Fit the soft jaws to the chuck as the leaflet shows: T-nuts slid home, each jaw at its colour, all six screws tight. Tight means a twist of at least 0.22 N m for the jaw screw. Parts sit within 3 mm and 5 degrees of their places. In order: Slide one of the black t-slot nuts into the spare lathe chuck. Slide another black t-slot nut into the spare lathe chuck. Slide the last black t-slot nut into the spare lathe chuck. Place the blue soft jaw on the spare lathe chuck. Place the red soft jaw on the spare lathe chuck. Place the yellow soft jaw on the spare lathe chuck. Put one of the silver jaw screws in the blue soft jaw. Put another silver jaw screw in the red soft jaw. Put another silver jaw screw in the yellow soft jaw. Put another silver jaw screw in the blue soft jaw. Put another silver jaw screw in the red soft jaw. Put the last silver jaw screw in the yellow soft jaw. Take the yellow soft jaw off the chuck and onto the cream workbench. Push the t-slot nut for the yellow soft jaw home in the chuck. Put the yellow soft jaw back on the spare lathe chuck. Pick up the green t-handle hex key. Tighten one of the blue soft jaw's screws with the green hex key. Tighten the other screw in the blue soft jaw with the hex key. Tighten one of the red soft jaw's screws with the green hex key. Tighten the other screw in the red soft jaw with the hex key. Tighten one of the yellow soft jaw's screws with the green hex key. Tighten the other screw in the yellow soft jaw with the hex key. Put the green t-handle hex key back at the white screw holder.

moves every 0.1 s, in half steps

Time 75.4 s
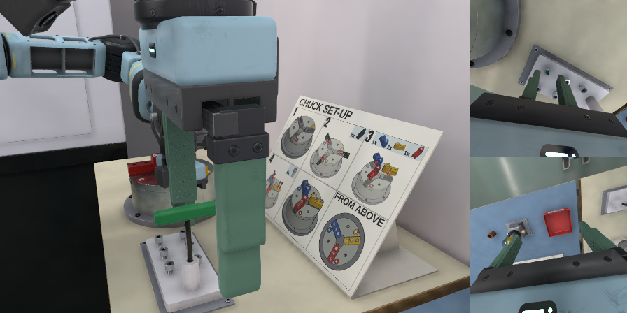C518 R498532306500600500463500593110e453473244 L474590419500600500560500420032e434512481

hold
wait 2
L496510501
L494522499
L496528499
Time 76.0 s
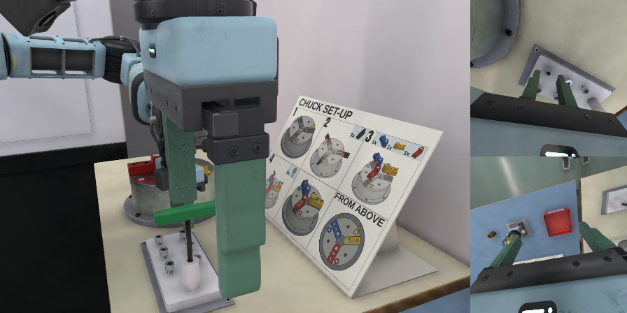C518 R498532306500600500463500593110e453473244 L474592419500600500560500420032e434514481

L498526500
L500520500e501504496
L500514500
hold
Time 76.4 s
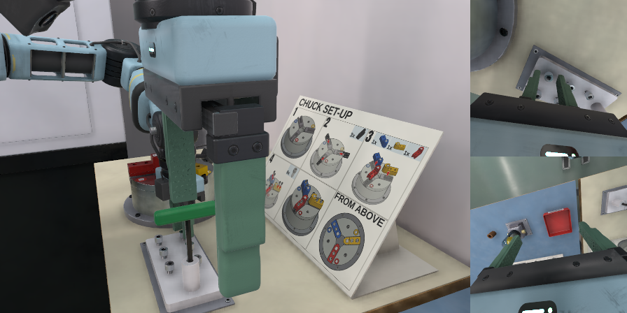C518 R498532306500600500463500593110e453473244 L473597419500600500560500420032e434515480

L500504500
hold
L500500500500502500492
hold
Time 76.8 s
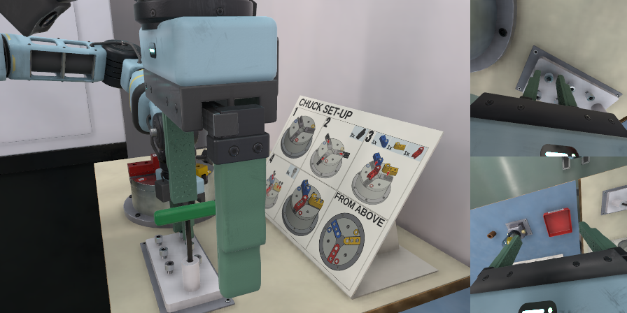C518 R498532306500600500463500593110e453473244 L473597419500600500559500420024e434516480

L500500500500500500500
hold
L500500500500500500476
hold
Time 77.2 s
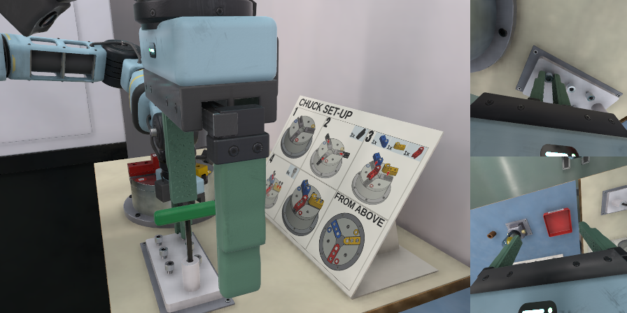C518 R498532306500600500463500593110e453473244 L473597419500600500559500420015e434516480

hold
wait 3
L500486500
L500468500
L501438504500498500500
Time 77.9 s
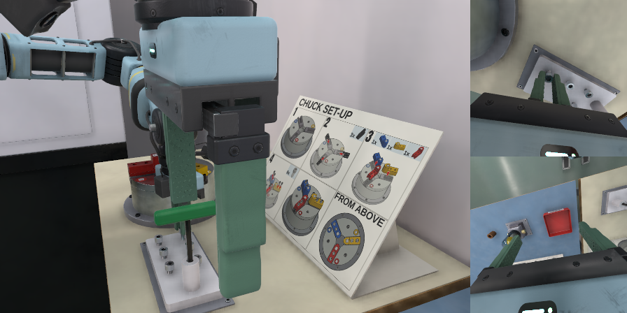C518 R498532306500600500463500593110e453473244 L473594419500600500559500419015e434514480

L498412511500492500500
L495392531500478500500
L492386556500462500500e457434544
L487396586498444502500e437440556
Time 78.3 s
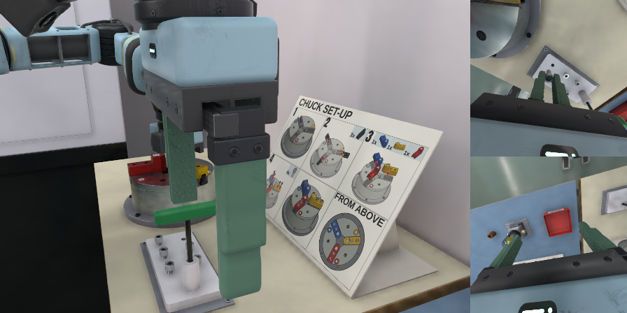C518 R498532306500600500463500593110e453473244 L473572426501600500572499430015e428502487

L484414608498430502500
L484444619500426500500
L485472620500424502500
L485488620500424502500
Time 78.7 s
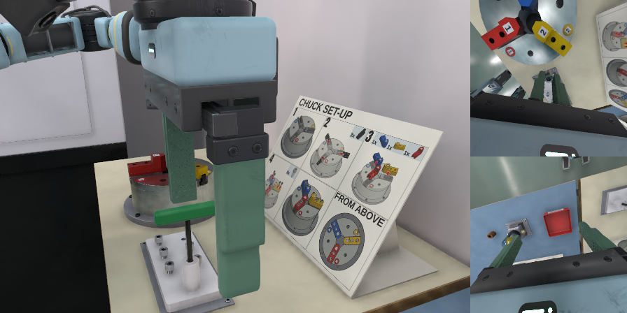C518 R498532306500600500463500593110e453473244 L469559451500600500598500479015e410496500

L487496620500424500500
L485500620500426500500e432502530
L484500619500426500500e439500523
L486500608500430500500
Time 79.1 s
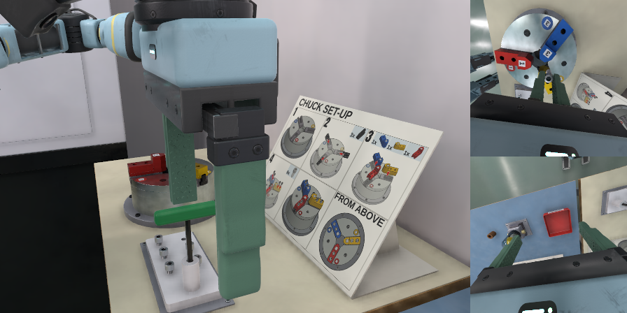C518 R498532306500600500463500593110e453474243 L466558477500600499593500536015e395497507

L488500595500438500500
L490512569500454502500
L495520541502472500500
L499522518502488500500
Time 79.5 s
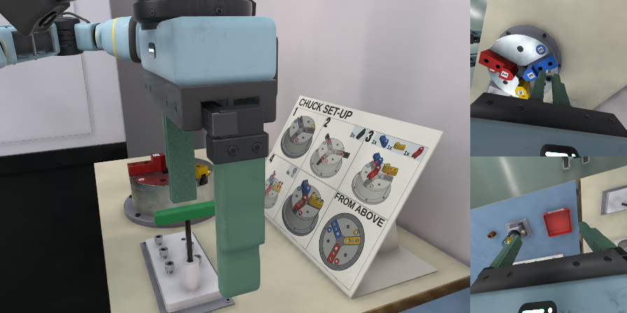C518 R498532306500600500463500593110e453473243 L464560493500600500574500567015e389499509

L501518506
L500512500
hold
L500500500
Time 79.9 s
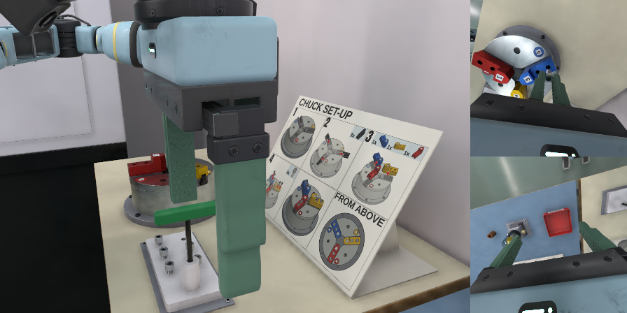C518 R498532306500600500463500593110e453473244 L464563494500600500573500568015e389500509

hold
L500502500
L500512498
L500522498
L500524498
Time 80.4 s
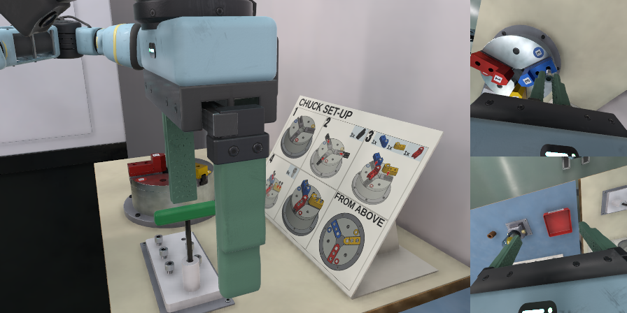C518 R498532306500600500463500593110e453473244 L464566494500600500573500568015e389501509

L500522498
L500524500
L500524500
L500520500
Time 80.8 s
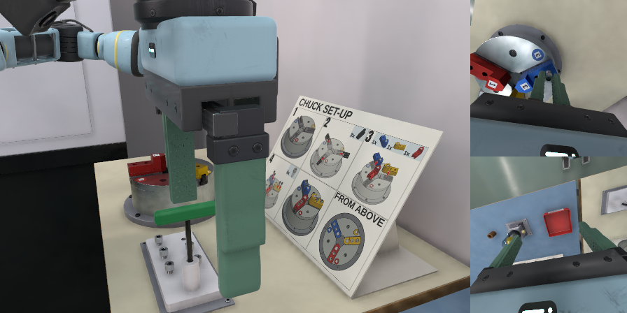C518 R498532306500600500463500593110e453473244 L464571494500600500573500568015e389503509

L500516500
hold
hold
hold
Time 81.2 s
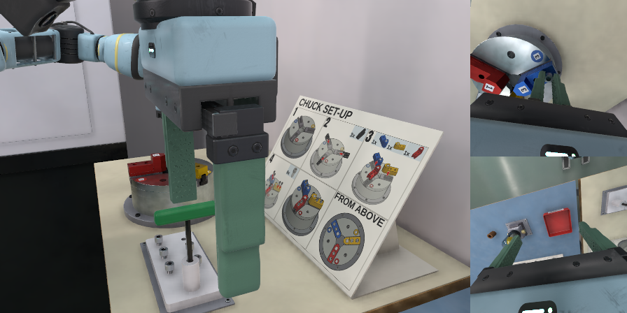C518 R498532306500600500463500593110e453473244 L464573494500600500573500568015e389503509

L500502498500548500500e500494500
L500502498502596500500
L500502498502612500500
L500502498500614500500
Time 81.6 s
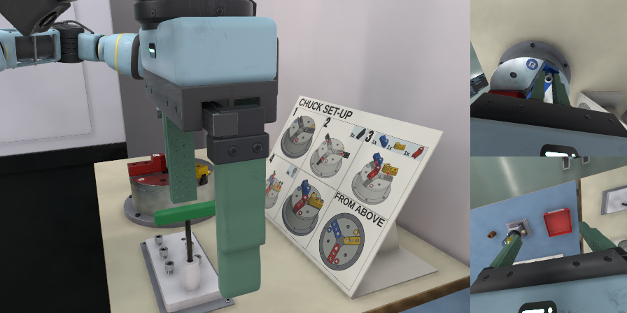C518 R498532306500600500463500593110e453473244 L464573494500600500600500507015e390503509

L500502498500614500500e500498500
L500502498500614498500
L500502498502616498500
L500502498502614500500
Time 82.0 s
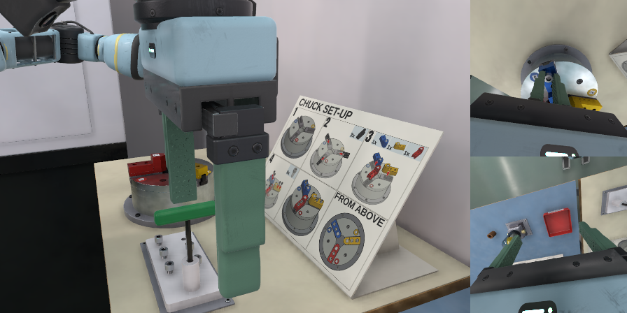C518 R498532306500600500463500593110e453473243 L464573494500600500569500427015e389503509

L500502498500614500500e502498500
L500502498500614500500
L500502498502614500500
L500502498502614500500
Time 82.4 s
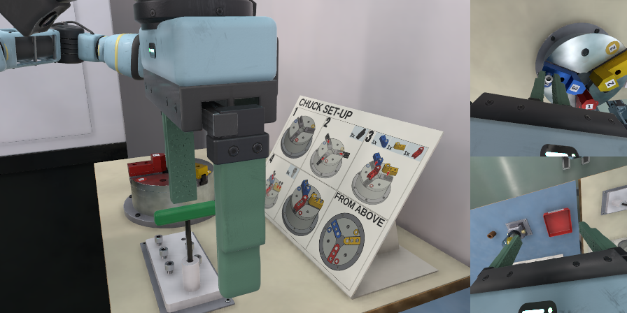C518 R498532306500600500463500593110e453474243 L464573494500600501489501401015e389503509

L500502498500614500500e500498500
L500502498500614500500
L500502498500614500500
L500502498500614500500
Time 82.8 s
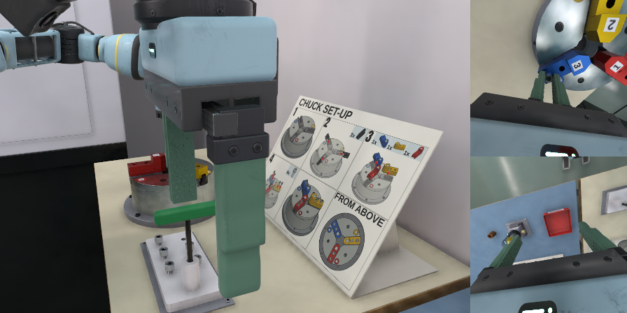C518 R498532306500600500463500593110e453474243 L464573494500600500417500445015e390503509

L500502498500614500500e500498500
L500502498500614498500
L500502498502614498500
L502502498502614500500
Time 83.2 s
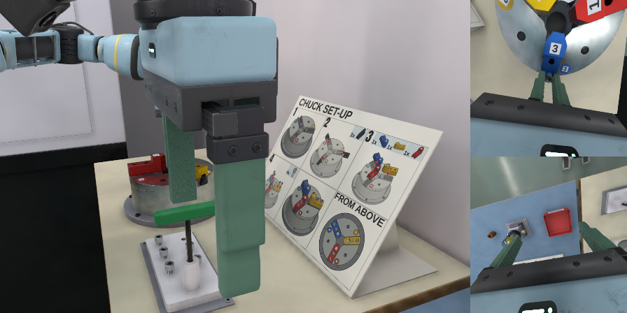C518 R498532306500600500463500593110e453474243 L464573494500600501404500528015e389504509

L502502498500614500500e502496498
L500502498500614500500
L499502496500614500500
L499502496500606500500
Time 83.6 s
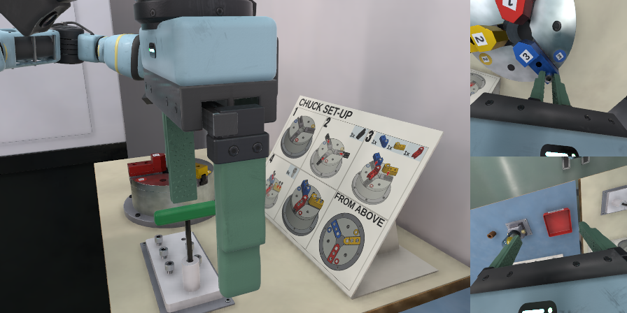C518 R498532306500600500463500593110e453473244 L464573494500600501459499591015e389504509

L499500496500566500500
hold
hold
hold
L500500498498500500514
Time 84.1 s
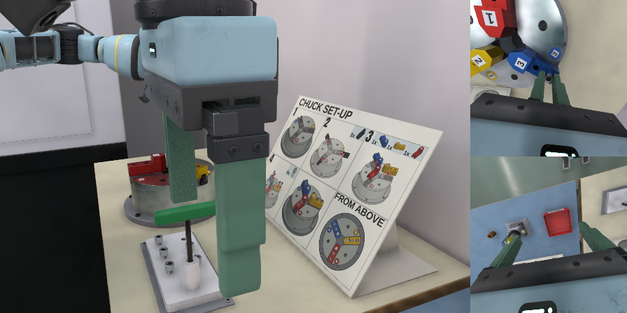C518 R498532306500600500463500593110e453473244 L464573494500600501478499597015e389504509

L500500500
hold
L500494502
L500486502
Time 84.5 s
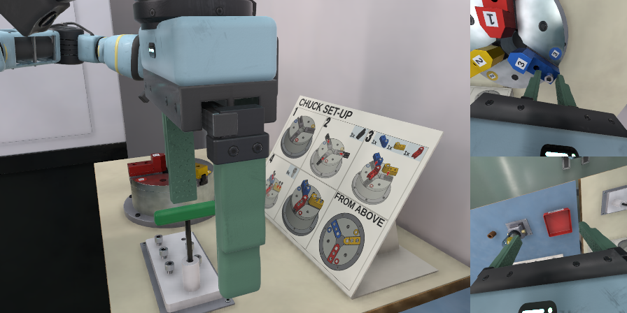C518 R498532306500600500463500593110e453473244 L464572494500600500478500598029e389504509

L500476498500498500500
L498462490500490500500
L499452482500478500500e500476500
L499460460500456500500
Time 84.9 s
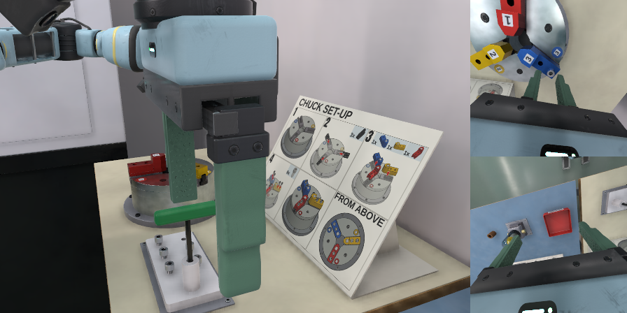C518 R498532306500600500463500593110e453473244 L464564492500600500470500595029e389501509

L499476437500434500500
L500488421498424500500
L498498409498420502503
L498502405498420502500e538488487
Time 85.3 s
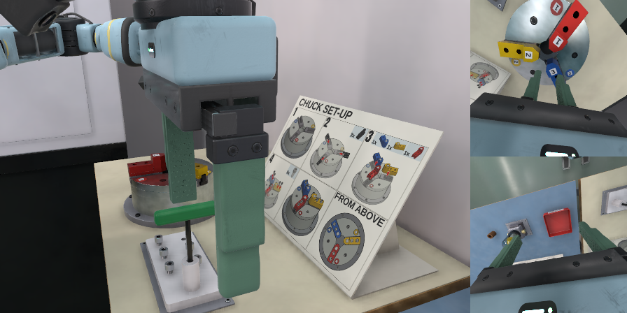C518 R497532306500600500463500593110e453473243 L463561475500600500424500565032e394499508

L498502405498420500500
L498510405498420500500
L500524407500420500500
L500538409500422500500
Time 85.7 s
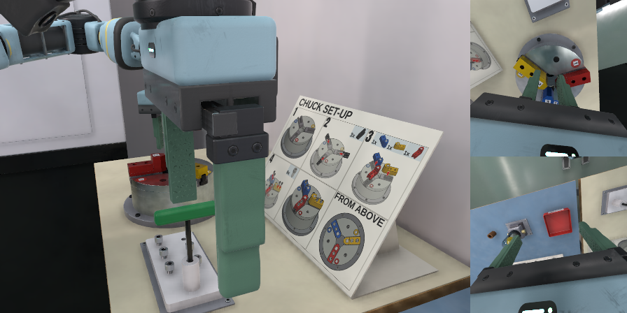C518 R498532306500600500463500593110e453473244 L463564454500600501401500510032e405498503

L498556409498422500500e562516469
L498570409498422500500
L498572407500422500500
L498570405500420500500
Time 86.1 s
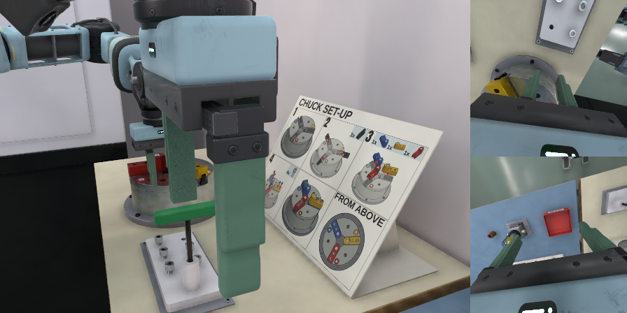C518 R498532306500600500463500593110e453473244 L462578433499600501412500453032e420504495

L499562411500418498500
L498552421498420498500
L498536441498436498500
L500520464500456500500e522516474
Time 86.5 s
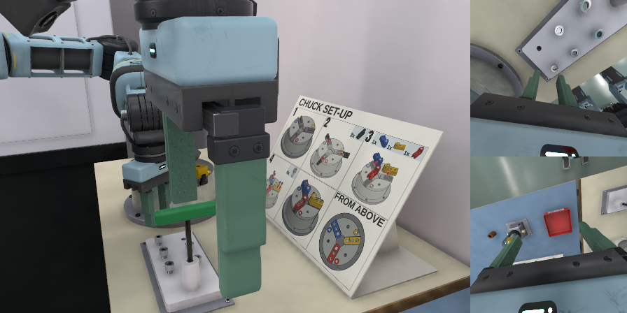C518 R498532306500600500463500593110e453473244 L462589416500600500451500413032e431513484

L501510484500478500500e512504486
hold
hold
L500498500500500500500
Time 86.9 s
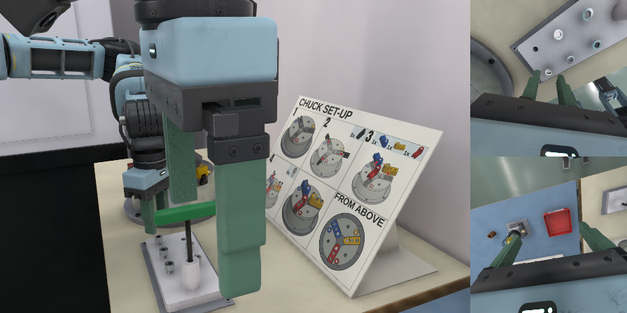C518 R498532306500600500463500593110e453473244 L462591414500600500460500408032e433514482

hold
L500500500
L500508500
L500516500
